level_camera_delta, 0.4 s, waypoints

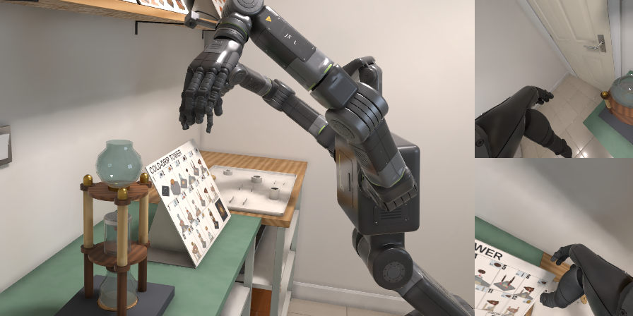R -116 283 1602, -2 100 1, -93 -2 36, 67, tips 15 6 125, 24 88 126, 6 88 126, -10 40 66, -22 39 60. L -55 131 897, 0 100 0, 44 0 90, 96, tips 15 12 123, 21 -106 124, 4 -106 125, -13 -107 122, -28 -104 102. Base. Camera 597, 1 23 97, 100 -6 0

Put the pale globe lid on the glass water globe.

R510563650500545500501t500499500i500500500m500500500r499500500l500500500 L500499501500500500500
